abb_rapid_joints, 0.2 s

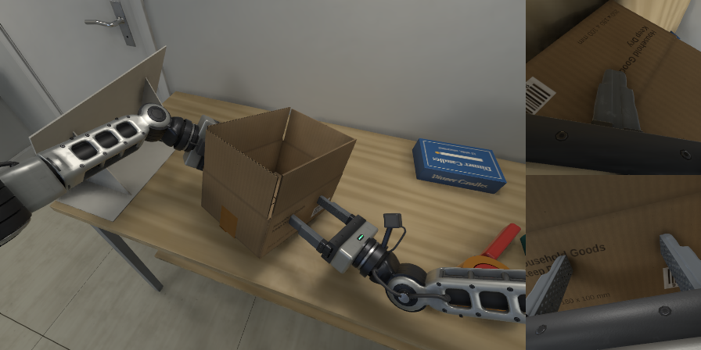R joints 41 54 -100 105 -98 -42 -17, 409 -97 117, 72 70 -1, 67 -69 -27, 90. L joints 57 28 -68 61 115 -55 -141, 559 56 124, 11 -81 -58, 47 -48 74, 0. Torso joints 471. Base. Head 0 49. Camera 118 0 562, 66 0 -75, 0 -100 0
T_ROB_R: MoveAbsJ [40.9,54.0,-100.3,105.3,-97.7,-42.4,-16.8], vmax, fine, tool0;
T_ROB_R: g_MoveTo 89.9;
T_ROB_L: MoveAbsJ [56.9,27.9,-67.6,60.5,114.8,-54.9,-141.1], vmax, fine, tool0;
T_ROB_L: g_MoveTo 0.0;
Set_torso [471.1];
Set_base [0.0,0.0,0.0];
Set_head [0.0,48.6];

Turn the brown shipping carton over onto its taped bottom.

T_ROB_R: MoveAbsJ [38.6,50.8,-100.3,100.2,-100.0,-45.0,-27.3], vmax, fine, tool0;
T_ROB_L: MoveAbsJ [54.9,25.3,-67.0,55.8,116.1,-55.6,-146.6], vmax, fine, tool0;
Set_base [-0.1,0.0,0.0];
